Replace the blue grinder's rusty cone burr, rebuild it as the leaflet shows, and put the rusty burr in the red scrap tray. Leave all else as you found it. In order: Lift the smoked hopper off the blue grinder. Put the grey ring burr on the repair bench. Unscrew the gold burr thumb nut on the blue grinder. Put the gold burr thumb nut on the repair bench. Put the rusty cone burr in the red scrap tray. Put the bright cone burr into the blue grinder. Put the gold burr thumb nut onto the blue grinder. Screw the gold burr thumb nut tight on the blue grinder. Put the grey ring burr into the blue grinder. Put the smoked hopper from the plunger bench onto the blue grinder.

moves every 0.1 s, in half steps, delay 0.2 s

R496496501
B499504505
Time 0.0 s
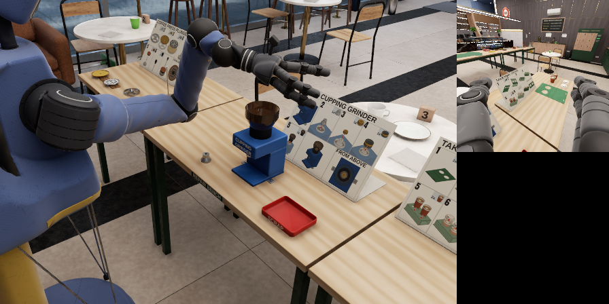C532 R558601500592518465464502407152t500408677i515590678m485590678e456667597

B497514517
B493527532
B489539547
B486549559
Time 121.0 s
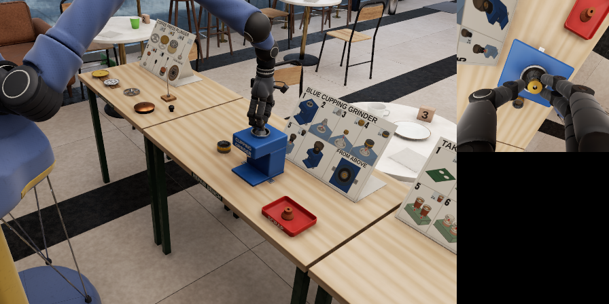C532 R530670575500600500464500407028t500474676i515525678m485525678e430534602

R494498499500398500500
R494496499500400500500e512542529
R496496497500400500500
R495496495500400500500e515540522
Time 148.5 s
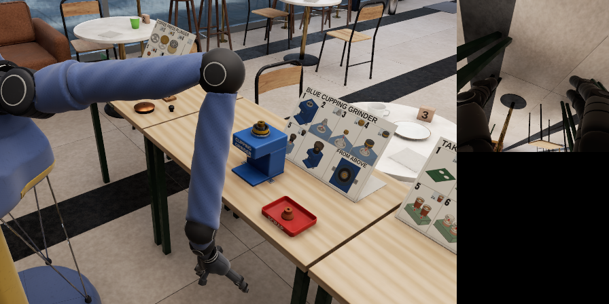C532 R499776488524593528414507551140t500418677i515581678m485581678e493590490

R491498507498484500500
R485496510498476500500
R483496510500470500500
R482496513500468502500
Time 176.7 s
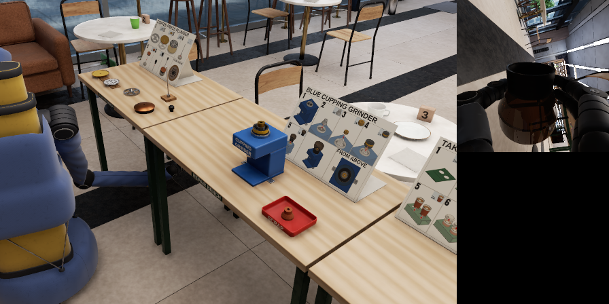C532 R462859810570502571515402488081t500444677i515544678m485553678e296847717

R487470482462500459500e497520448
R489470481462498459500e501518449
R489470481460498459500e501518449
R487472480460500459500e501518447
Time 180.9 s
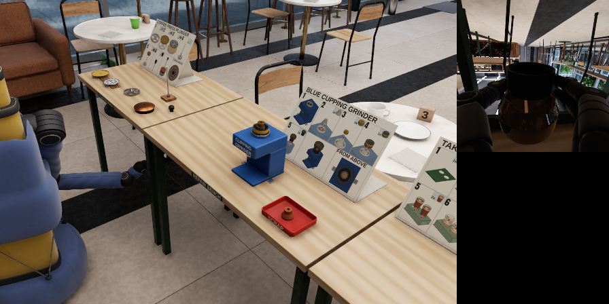C532 R424821760571498571429500571081t500444677i515544678m485553678e252841699

B472559499
B471562499
B470564499
B470566499
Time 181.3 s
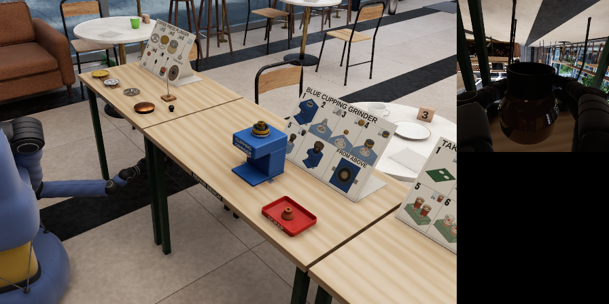C532 R406821740571498570430500571081t500444677i515544678m485553678e234841678

B470566499
B470565499
B470564499
B470563499
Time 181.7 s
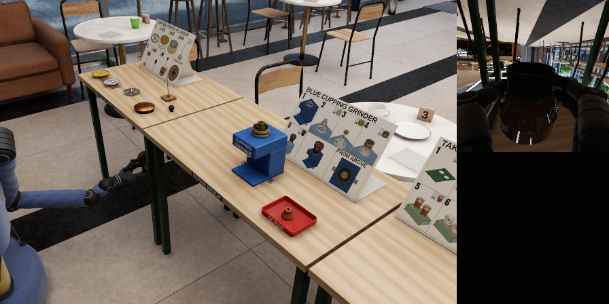C532 R386820717571498570430500571081t500444677i515544678m485553678e214841656

B472560499
B474557499
B476552499
B478547499
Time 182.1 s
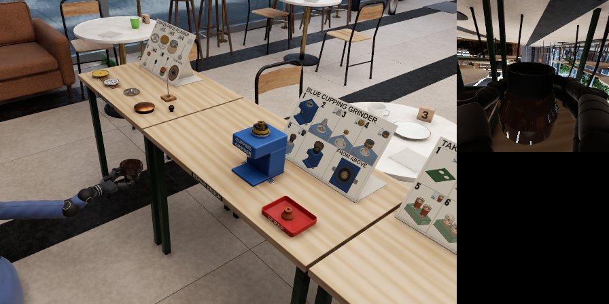C532 R367821695571498570430500571081t500444677i515544678m485553678e195841634

B480542500
B484535500
B487529499
B490522499
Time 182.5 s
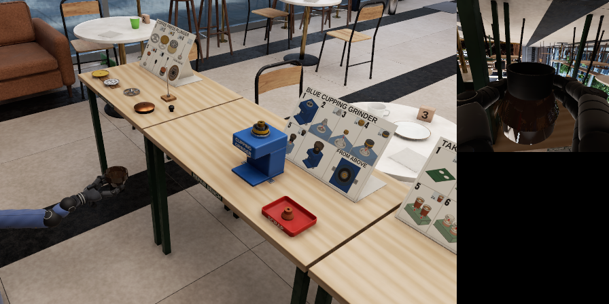C532 R353821679571498570430500571081t500444677i515544678m485553678e181841620

B493515500
B496507500
B498499496
B498490487
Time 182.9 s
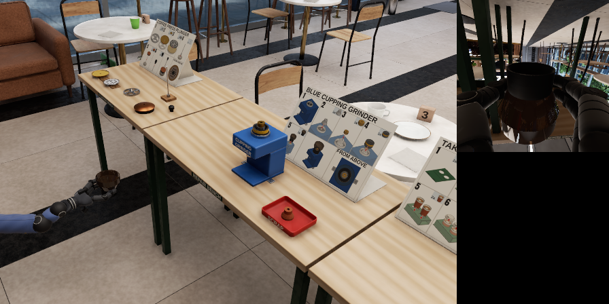C532 R346821672572498570430500572081t500444677i515544678m485553678e176841614

B495480475
B492469463
B490460451
B488453441
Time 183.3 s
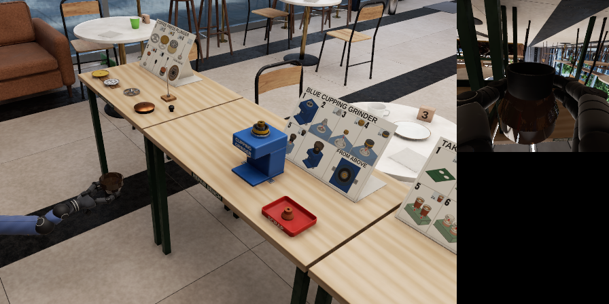C532 R360821663575498566434500575081t500444677i515544678m485553678e191841615

B486447433
B484441427
B482438423
B482438422
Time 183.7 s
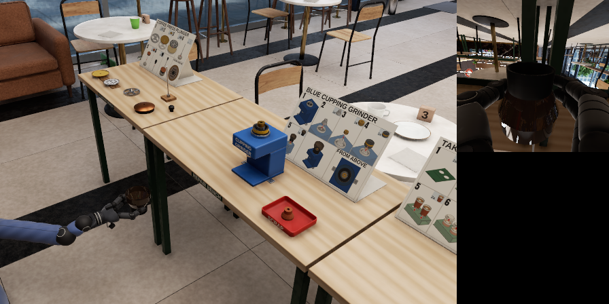C532 R405821629586498551449500586081t500444677i515544678m485553678e232841611

B482439424
B483441426
B485446432
B487452440
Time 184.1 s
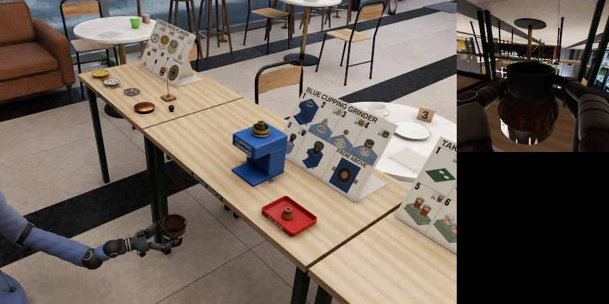C532 R452821574595498531469500595081t500444677i515544678m485553678e279841596

B489459449
B491467459
R498496500 B494477471
B497488485
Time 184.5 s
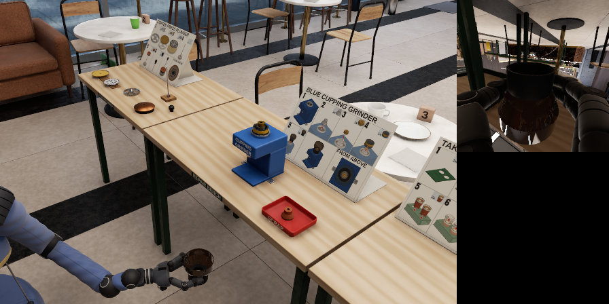C532 R477821527599498514486500599081t500444677i515544678m485553678e308841580

hold
hold
hold
hold
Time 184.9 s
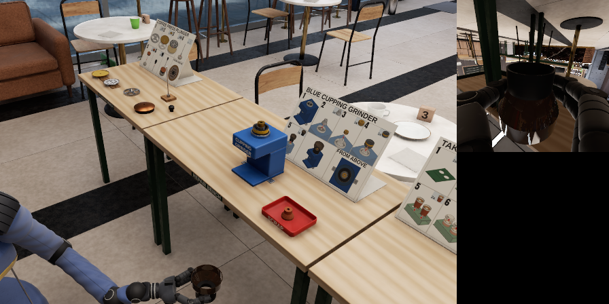C532 R482820516599498510490500599081t500444677i515544678m485553678e313841577

hold
hold
R498480498
R496462497
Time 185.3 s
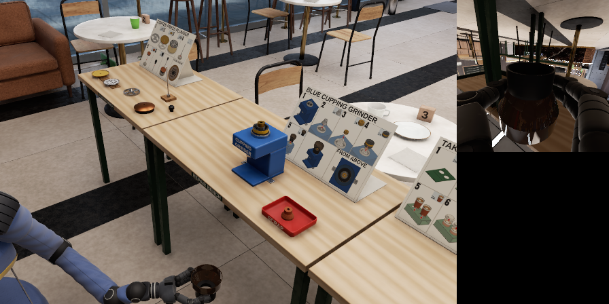C532 R482821516599498510490500599081t500444677i515544678m485553678e313841577

R496436497e516498502
R495414495500498500500e528498500
R493396493e538500495
R493388493500496500500e542506484
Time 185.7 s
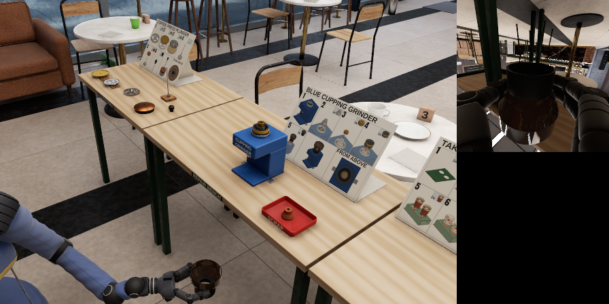C532 R481809516599498511489500599081t500444677i515544678m485553678e316840578

R493384493500496498500e551510473
R493384493500494498500e559514462
R493386495500492500500e569520446
R495384495500492498500e577524427
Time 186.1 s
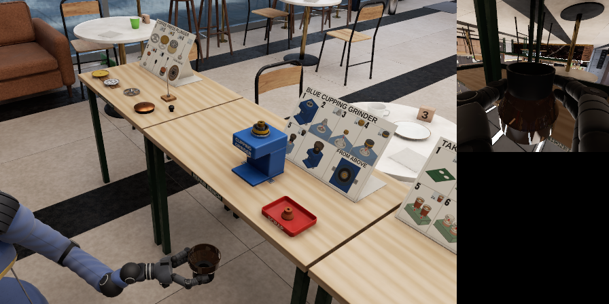C532 R480785514599498513487500599081t500444677i515544678m485553678e327842573

R497384494500492498500e586528404
R497384494502490498500e597528378
R497390496502490500500e602526357
R497400496500490500500e600518341
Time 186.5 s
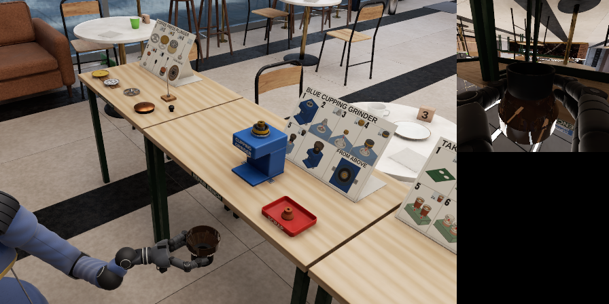C532 R479761514598497518482499598081t500444677i515544678m485553678e345847555

R499406496500490498500e602506329
R499410496500490498500e601492321
R500410500500490498500e602474315
R502410500500490500500e603454317
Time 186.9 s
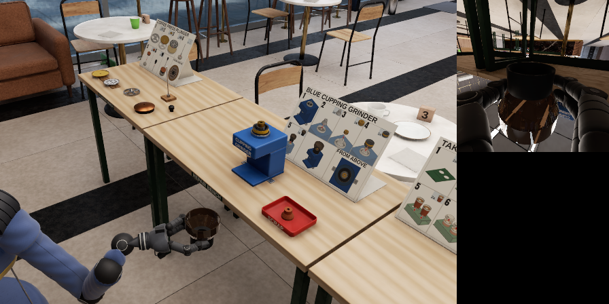C532 R479742513597497524476499597081t500444677i515544678m485553678e367848522

R502412502500490500500e602436325
R502416502498490500500e594424344
R504420501498492500500e584418360
R504420501500492500500e568416364
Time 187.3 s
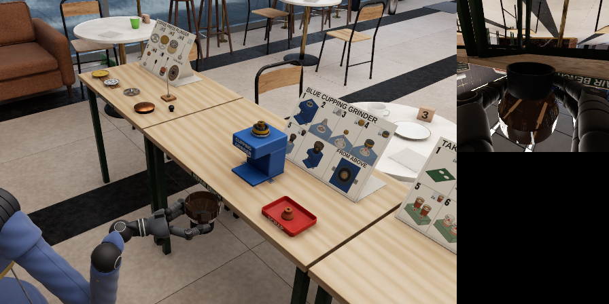C532 R479725514595497530470500596081t500444677i515544678m485553678e389835487

R504420503500492500500e557412365
R507416505500490500500e550402376
R507410509500490500500e550394392
R512402515500490500500e555388412
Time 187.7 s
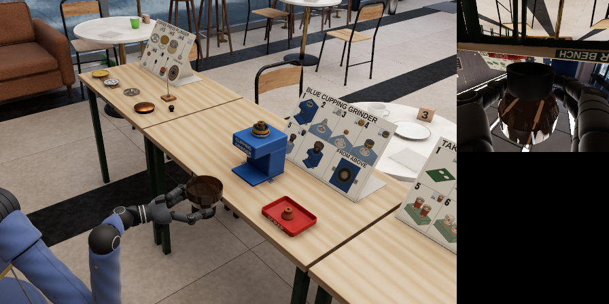C532 R481708515594497535465500594081t500444677i515544678m485553678e403814458

R517396520500490498500e554386436
R524390525500490498500e557388460
R528392531500490500500e558398484
R535400538500490500500e553412505
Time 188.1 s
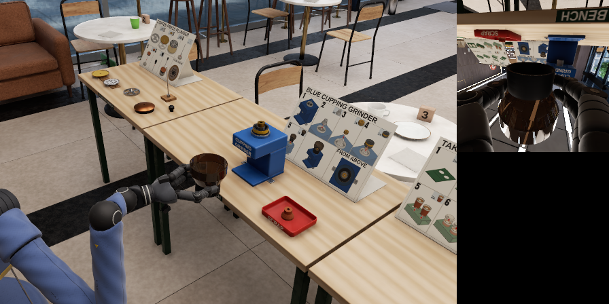C532 R485687520591497542458500591081t500444677i515544678m485553678e417788443

R540408545500492498500
R549418552500492498500
R555428561502492498500
R561440566502492498500
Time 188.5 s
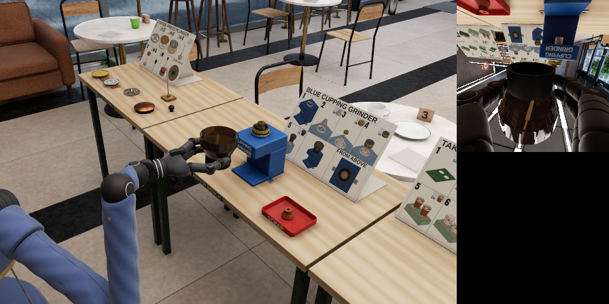C532 R494668530587497549451500587081t500444677i515544678m485553678e428768446

R566452572500492498500e520464515
R568464574500494498500e515470510
R571476577502496498500e512476511
R573484579502496498500e510482511
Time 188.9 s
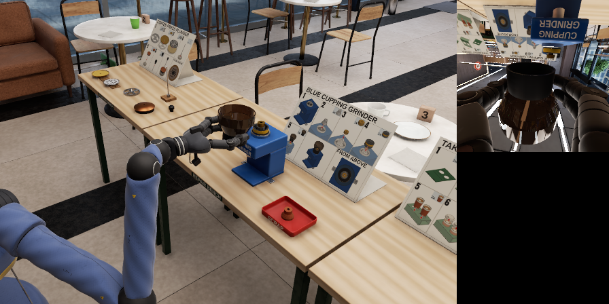C532 R508657546584498554446500584081t500444677i515544678m485553678e434756451

R571492577502496498500e510482513
R568498574e510480511
R566502570502498498500e507478507
R552502556
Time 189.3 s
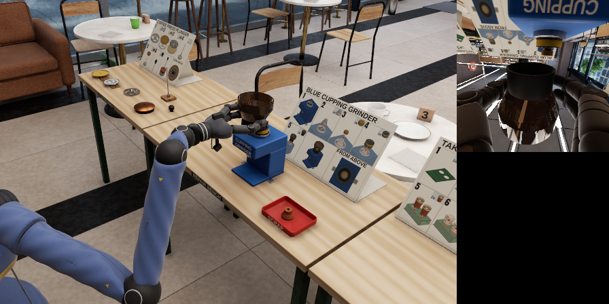C532 R524655563583497556444500583081t500444677i515544678m485553678e438748454

R533500536
R517502518
hold
hold
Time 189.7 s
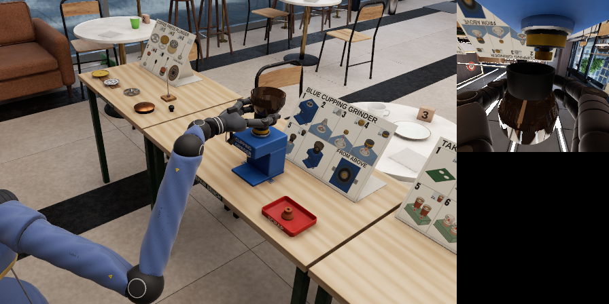C532 R532656573583497556444500583081t500444677i515544678m485553678e439744456

hold
hold
hold
hold
R496496497
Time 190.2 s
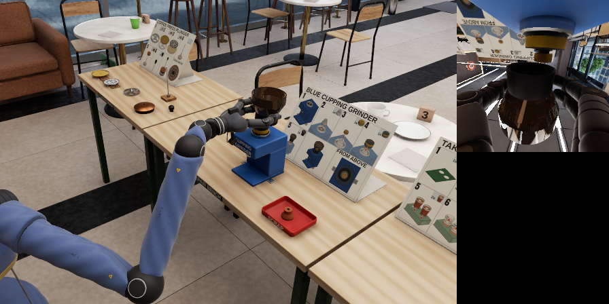C532 R532656573583496556444500583081t500444677i515544678m485553678e439744456

hold
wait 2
R490498503
R485502506
R483508508500500498500
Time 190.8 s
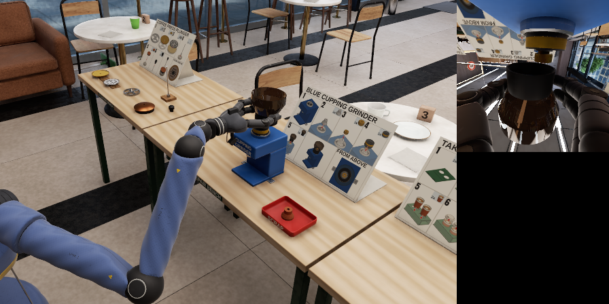C532 R531657573583496556444500583081t500444677i515544678m485553678e439745456

R483514508
R487520506502500498500
R490520503
R492524501
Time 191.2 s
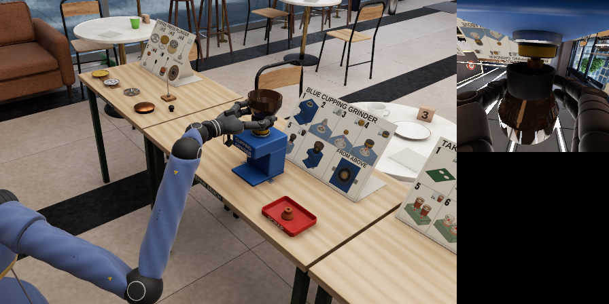C532 R529660575583495556444500583081t500444677i515544678m485553678e438748455

R494522501
R498520500
R498514500
R496508499
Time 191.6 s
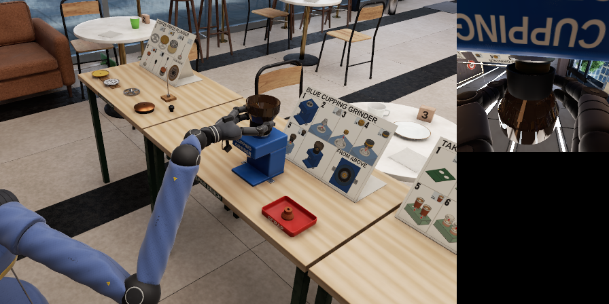C532 R528666575583495556444500583081t500444677i515544678m485553678e436752453

hold
Ri500490499m500480497
R498494498
hold
